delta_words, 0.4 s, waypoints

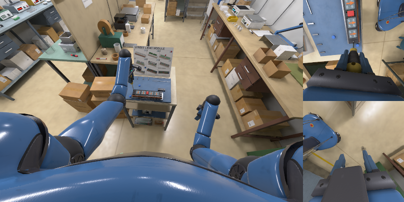R 376 747 333, 0 100 0, 64 0 77, 56. L -170 617 598, 0 100 0, -37 0 -93, 33. Base. Camera 845, 0 84 54, 100 0 0

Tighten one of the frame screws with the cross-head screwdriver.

R right 0 L near 3 ccw 54 close 32 B500500500
